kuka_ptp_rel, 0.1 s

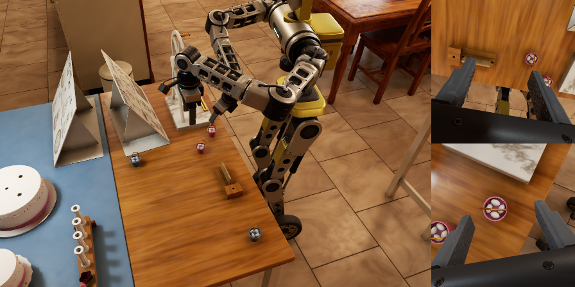R joints 91 -18 -114 86 -101 88 -30, 350 87 112, 32 -30 -90, -68 -73 0, 72. L joints 97 55 -82 90 -87 103 -134, 479 310 311, 3 0 -100, 18 -98 0, 62. Torso joints 466. Base. Camera 527 1218 1069, -11 -70 -70, -99 14 1

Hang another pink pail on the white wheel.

R: PTP_REL {A1 -2.73, A2 -1.12, A3 0.35, A4 -2.67, A5 -2.13, A6 0.83, A7 -0.88}
L: PTP_REL {A1 -0.06, A2 0.33, A3 -0.93, A4 0.48, A5 0.03, A6 -1.01, A7 0.09}
SET_torso({t1 5.7})
